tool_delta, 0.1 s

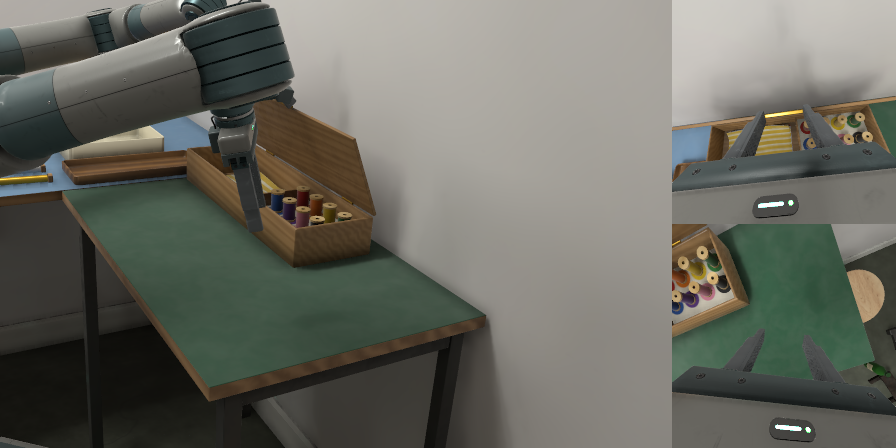R -98 458 1174, 22 97 13, 4 13 -99, 71. L -93 354 1603, 59 72 36, 53 0 -85, 70. Base. Camera 1382, 3 37 93, 100 -8 0

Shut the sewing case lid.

R500500500 L484500494500502500495 B500500500
